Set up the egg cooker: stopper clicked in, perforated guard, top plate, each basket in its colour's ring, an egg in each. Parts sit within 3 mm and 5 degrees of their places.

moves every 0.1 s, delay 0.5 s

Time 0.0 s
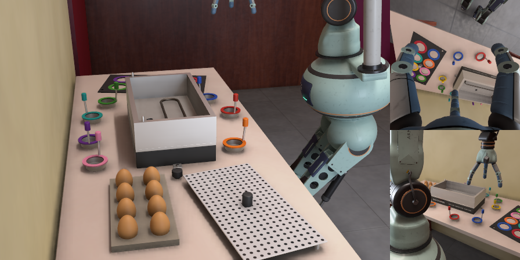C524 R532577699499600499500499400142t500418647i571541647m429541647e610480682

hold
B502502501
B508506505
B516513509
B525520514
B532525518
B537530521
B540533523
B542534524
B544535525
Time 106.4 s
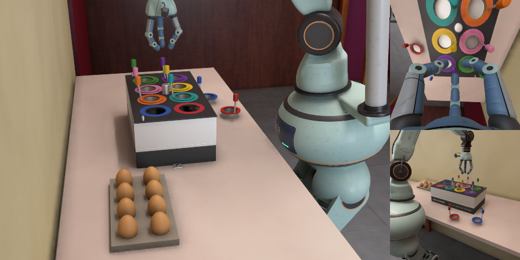C524 R475593627502600500405502532030t500477646i520511646m480512647e544489598

R519522542
R519522542
R518523542
R518524541500500501500
R518527540
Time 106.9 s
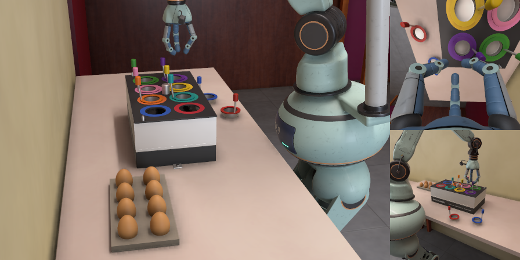C524 R486603651501600499405502531030t500477646i520511646m480512647e543492609

R517529537
R514530531
R509525520
R504518510
R501510503
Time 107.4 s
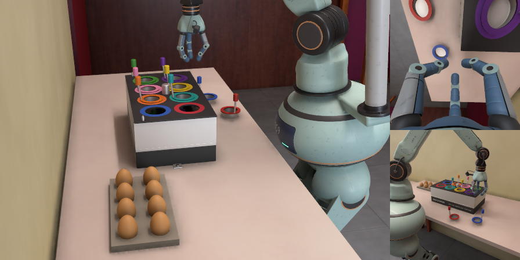C524 R496617674500600499405500531030t500477646i520511646m480512647e539499624

hold
R500500500
hold
hold
hold
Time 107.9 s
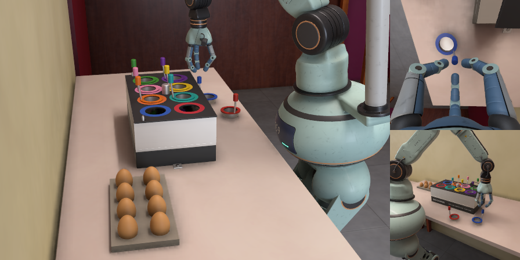C524 R500628684500600499405500531030t500477646i520511646m480512647e537506633

hold
R500504502
R499509505
R499516504
R500521501
R500519500
R500513499
R500507500
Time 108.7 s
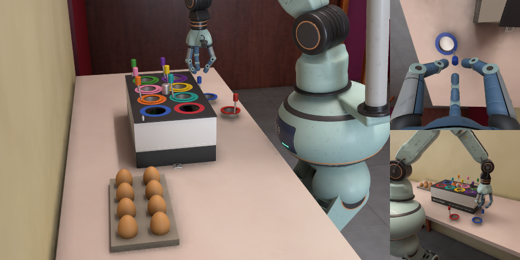C524 R500630685500600500405500531030t500477646i520511646m480512647e536507634

hold
R500500500
hold
hold
hold
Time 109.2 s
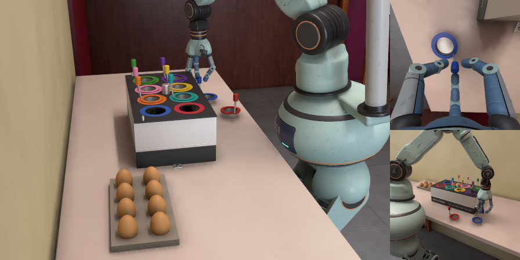C524 R500639685500600500405500531030t500477646i520511646m480512647e533511638

Rt500510501i491495501m509494500
Rt500503499i496498499m505497498
Rt500503500i497498500m504498500
Rt500502499i498499499m502499499
Rt500508498i491495497m508495497
Rt500503500i497498500m503498500
Rt500499500i501500500m499500500
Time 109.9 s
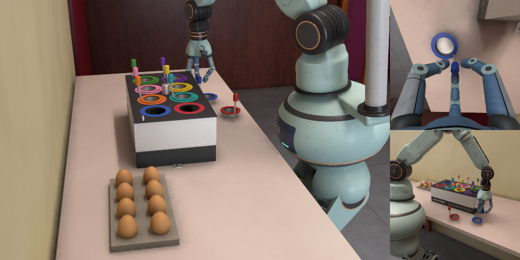C524 R500639685500600500405500531019t500483647i515509647m485509647e533511637

Rt500504497i494496496m507496496
Rt500511494i486492491m514492491
Rt500514493i483491489m517490489
R500496500i484491491
R500490500t500512494m515491491
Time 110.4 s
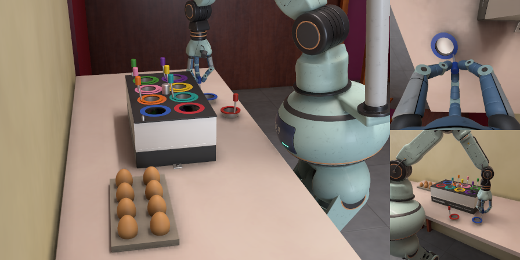C524 R500638685500600500405500531014t500485646i513508646m487507646e533511637

R500479500
R500465500
R499456495500498500500
R496453488500496500500
R493453480500495500500
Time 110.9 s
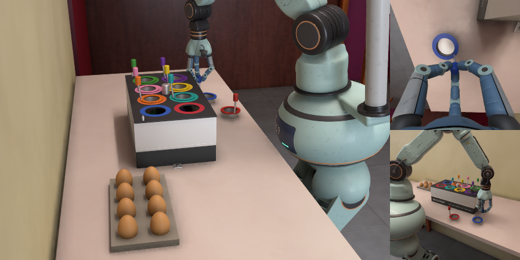C524 R500637685500600500405500531011t500486645i512507645m489507645e534510637

R491456473500494500500
R489460466499493499500
R488465462499493499500
R486468460499493500500
R486471458500493500500
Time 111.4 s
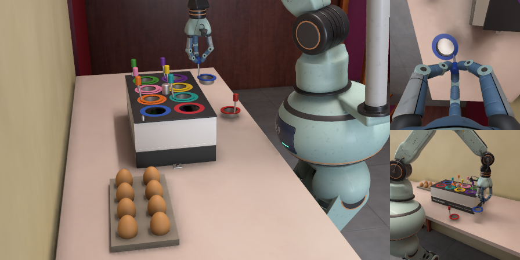C524 R499614680500600500403499526011t500486645i512506645m489506645e541499625

R485474456500492500500
R485477455499492500500
R484478453499493500500
R484479452499493500500
R484482453499493500500
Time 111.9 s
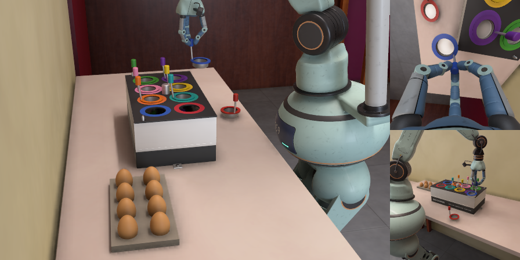C524 R492595659500600501401500513011t500486645i512506645m489506645e548489609

R484484452499492500500
R484485451499492500500
R483487450499493500500
R483489450500493500500
R483492450500492500500
